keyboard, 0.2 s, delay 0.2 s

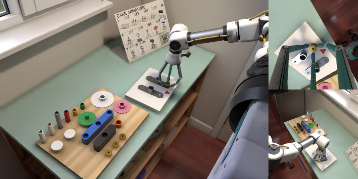R 233 779 890, 0 100 0, -19 0 -98, 35, tips 0 -24 199, 21 12 199, -21 12 199. Base. Camera 830, 5 69 73, 100 -7 0

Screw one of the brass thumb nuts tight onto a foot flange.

> f2 q22 x8 thumb 0 3 0 index -4 -2 0 middle 3 -2 0
